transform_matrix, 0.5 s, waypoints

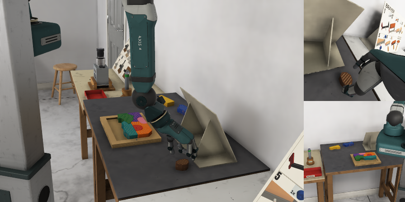R 95 -525 56, 25 -8 -97, -31 -95 0, 37, tips 15 11 125, 15 82 125, 7 43 74. Base. Camera -734 -574 557, 92 18 -36, 20 -98 4
matrix: 0.916 -0.314 0.248 0.095 -0.303 -0.949 -0.082 -0.525 0.261 0.000 -0.965 0.056; gripper: 0.037; thumb: 0.015 0.011 0.125; index: 0.015 0.082 0.125; middle: 0.007 0.043 0.074
base: 0.000 0.000 0.000

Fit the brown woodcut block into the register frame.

matrix: 0.916 -0.314 0.248 0.095 -0.303 -0.949 -0.082 -0.526 0.261 -0.001 -0.965 0.031; gripper: 0.025; thumb: 0.015 0.019 0.125; index: 0.015 0.072 0.125; middle: 0.007 0.043 0.073
